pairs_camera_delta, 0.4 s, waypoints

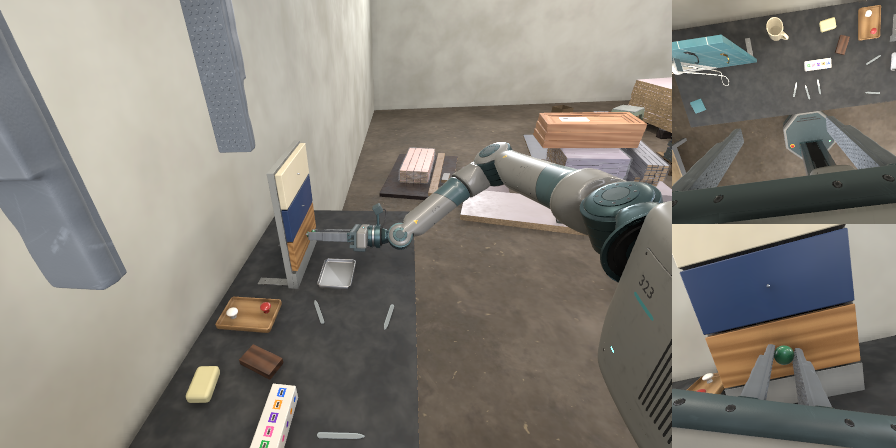R -67 33 1091, -98 -1 18, 18 -17 97, 29. L -80 -26 184, 8 86 51, 16 -52 84, 128. Base. Camera 691, -8 -86 -51

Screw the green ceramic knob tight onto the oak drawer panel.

R: position x=+1 y=-1 z=+1 rotation rx=-58.0 ry=-0.7 rz=+10.9 grip=-6 | L: position x=+0 y=+0 z=+0 rotation rx=+0.1 ry=+0.0 rz=+0.0 | base forward=+0 left=+0 turn_left=+0.0
